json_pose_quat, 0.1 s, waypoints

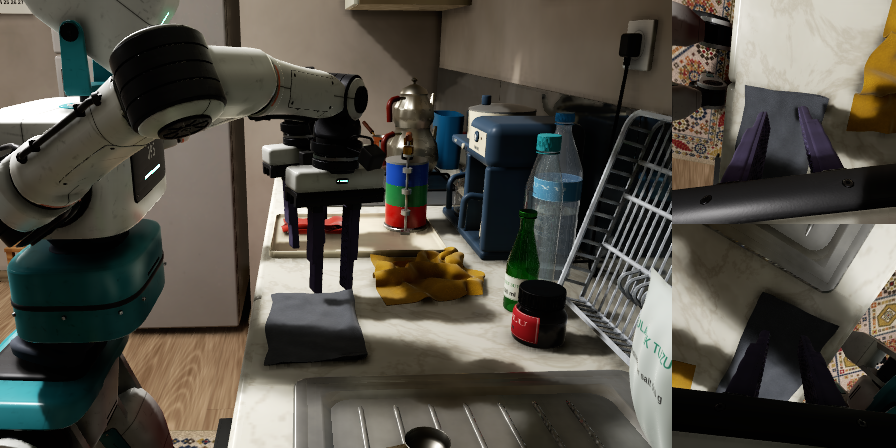R 426 -155 113, -4 0 -100, -94 -34 3, 35. L 393 45 112, 4 0 -100, 94 34 4, 36. Base. Camera 389 -973 446, 5 96 -29, 100 -5 0
{"right": {"position": [0.426, -0.155, 0.113], "rotation": [0.011, 0.820, -0.572, -0.014], "gripper": 0.035}, "left": {"position": [0.393, 0.045, 0.112], "rotation": [0.016, 0.573, 0.820, 0.010], "gripper": 0.036}, "base": [0.000, 0.000, 0.000]}

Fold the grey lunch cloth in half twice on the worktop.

{"right": {"position": [0.428, -0.153, 0.112], "rotation": [0.010, 0.832, -0.554, -0.016]}, "left": {"position": [0.392, 0.042, 0.112], "rotation": [0.016, 0.555, 0.832, 0.011]}, "base": [0.000, 0.000, 0.001]}
